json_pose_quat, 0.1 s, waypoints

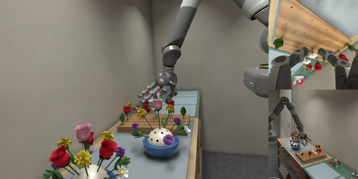R 541 -165 186, 25 -22 -94, 86 51 11, 26, tips 0 -26 176, 30 123 159, 0 23 178, -30 124 157. Base. Camera 321 837 426, 35 -92 -16, -94 -34 -9
{"arm": {"position": [0.541, -0.165, 0.186], "rotation": [0.168, 0.496, 0.851, -0.030], "gripper": 0.026, "thumb": [0.000, -0.026, 0.176], "index": [0.030, 0.123, 0.159], "middle": [0.000, 0.023, 0.178], "ring": [-0.030, 0.124, 0.157]}, "base": [0.000, 0.000, 0.000]}

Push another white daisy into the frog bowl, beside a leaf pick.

{"arm": {"position": [0.545, -0.170, 0.182], "rotation": [0.184, 0.487, 0.853, -0.034], "thumb": [0.000, -0.025, 0.176], "index": [0.030, 0.125, 0.156]}}
